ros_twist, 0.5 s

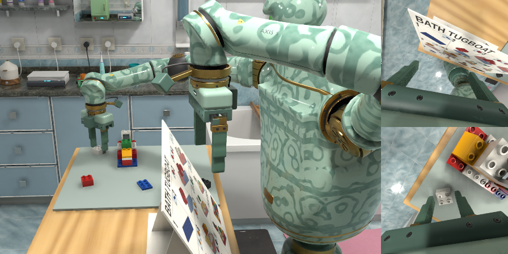R 592 -440 38, 0 -1 -100, -65 76 0, 46. L 405 295 314, -1 1 -100, 0 -100 -1, 110. Base. Camera 591 967 619, -21 -91 -35, -98 22 0

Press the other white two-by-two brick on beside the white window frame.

right_twist: {linear: {x: 0.000, y: -0.001, z: -0.014}, angular: {x: 0.00, y: 0.00, z: 0.00}}
right_gripper: {position: 0.020}
left_twist: {linear: {x: 0.000, y: 0.000, z: 0.000}, angular: {x: 0.00, y: 0.00, z: 0.00}}
left_gripper: {position: 0.110}
cmd_vel: {linear: {x: 0.000, y: 0.000}, angular: {z: 0.000}}
